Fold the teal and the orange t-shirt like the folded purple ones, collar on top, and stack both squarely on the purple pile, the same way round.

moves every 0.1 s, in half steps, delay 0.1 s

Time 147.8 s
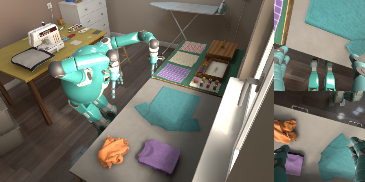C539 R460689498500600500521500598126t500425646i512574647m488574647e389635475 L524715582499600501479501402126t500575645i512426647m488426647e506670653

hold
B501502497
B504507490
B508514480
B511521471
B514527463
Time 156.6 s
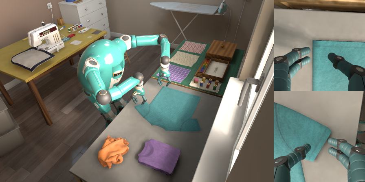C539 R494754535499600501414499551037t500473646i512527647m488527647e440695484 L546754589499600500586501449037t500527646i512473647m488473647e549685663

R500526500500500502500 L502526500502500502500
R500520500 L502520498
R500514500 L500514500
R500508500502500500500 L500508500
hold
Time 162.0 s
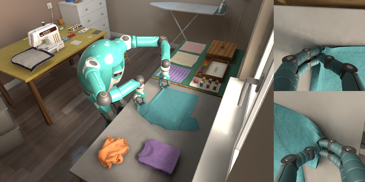C539 R494758536498600502414497551000t500495642i512506645m488506645e440697484 L546760589498600501586502449000t500505642i512493645m488494645e549689662

R498480502i500487494 L496480502m500514494
R498482502m500488494 L498482502
R498486502t500514492i500486494e502486498 L498486500t500485492
R498492500 L498492500
Li500514493
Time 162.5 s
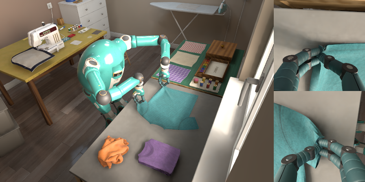C539 R493754536498600502414497551000t500495642i512506645m488506645e440695484 L546756589498600501586502449000t500506643i512494645m488494645e549687663

Rm500487494
Rt500515492
hold
L500500500
hold
R498500502i500486493 L498500502
R492500506 L492500506
R484500510 L484500510
R478500512 L478502512
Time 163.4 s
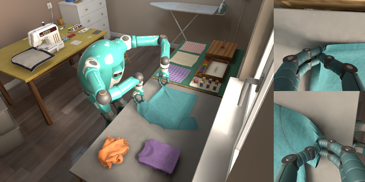C539 R492754537498600502414497551000t500495642i512506645m488506645e440694483 L545755590498600501586502449000t500506643i512494645m488494645e549687664

R474502514 L474502514
R474502516 L474502516e498492510
R474500516 L474502516
R474500516 L474500516
R472504516 L474502518
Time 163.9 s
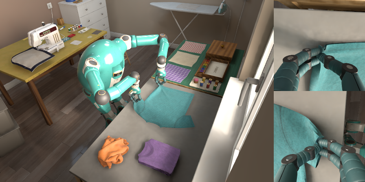C539 R485754541498600502414498551000t500495643i512506645m488506645e438694483 L537756594498600501586502449000t500506643i512494645m488494645e548686667

R474502516 L474500516500500502500
R474500516 L474502516
R474500516 L474502516
R476500514 L476502514
R482500510 L482500510
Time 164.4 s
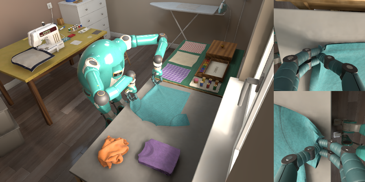C539 R479754545498600502414498551000t500495643i512506645m488506645e437695482 L531756598498600501586503449000t500506643i512494645m488494645e548686670

R488500506 L488500506
hold
hold
hold
hold
hold
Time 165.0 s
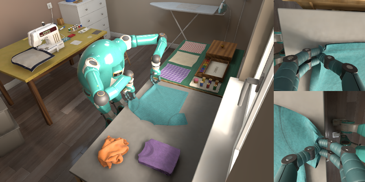C539 R476754546498600502414497551000t500495643i512506645m488506645e437695482 L528756600497600501586503449000t500506643i512494645m488494645e548686671

R502488500500500502500 L500496500502500502500
R504476498502500504500 L502492498
R510462496502500504500 L504490498502500504500
R516454492504500506500 L506488498504500506500
R522452486504500506500 L508488496504500506500
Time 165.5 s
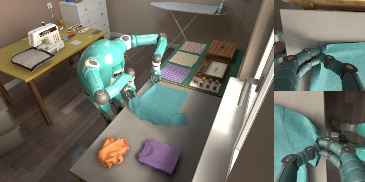C539 R477748546495600503414495551000t500495643i512506645m488506645e438693482 L529754599495600503586506450000t500506643i512494645m488494645e548685670

R528456482504500506500 L508488494504500506500
R534462480504500506500 L510490494504500506500
R538468479502500506500 L514492492502500504500
R542472477502500504500 L514492492502500504500
R544476477502498504500 L516492492502500504500
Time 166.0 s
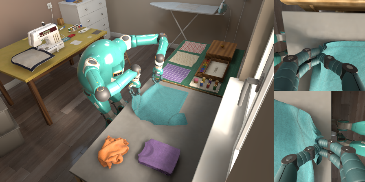C539 R487737540489599507415488551000t500495643i512506645m488506645e441687483 L532751598490599506586512450000t500506643i512494645m488494645e548684668

R546480475502500504500 L516494490504500506500
R546484475502500504500 L516496490
R548490473502500504500 L516498492502500504500
R548492473502500504500 L516500492502500504500
R548496473502500504500 L516500492504500504500
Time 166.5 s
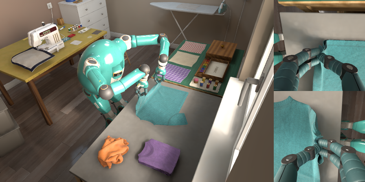C539 R498733534486599509415483550000t500495643i512506645m488506645e446686486 L536750596486599508585517450000t500506643i512494645m488494645e549685665

R548500473502500504500 L516500490504500504500
R548504473502500504500 L516502490502500506500
R548508473502500504500e532496518 L516502492502500504500
R548512473502500504500e530488518 L516504492502500504500e500498486
R546514475502500504500e530486520 L514504490502500504500
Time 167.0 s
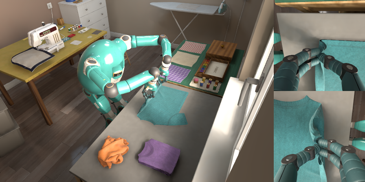C539 R512734525480597512416477549000t500495643i512506645m488506645e455686491 L540751593481597511584522451000t500505643i512494645m488494645e549686661

R546516475502500504500e532494524 L516504490502500504500
R544524475502500504500 L516508492504500504500
R542528477502500504500 L514508492504500506500
R540534477502500504500 L512510492504500506500
R536538478502500504500 L512510494502500504500
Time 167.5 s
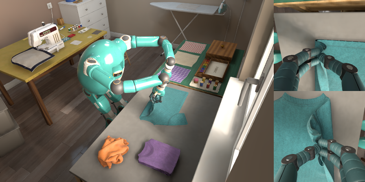C539 R524741519476596515417472549000t500495643i512506645m488506645e465687499 L544753591476596514583528452000t500505643i512494645m488494645e549687656

R532540482502500504500 L512512494502500504500
R524546486502500504500 L508514496504500506500
R518548490502500504500 L506514496504500506500
R512542494502500504500 L504512498502500504500
R506532496502500504500 L502508500502500504500
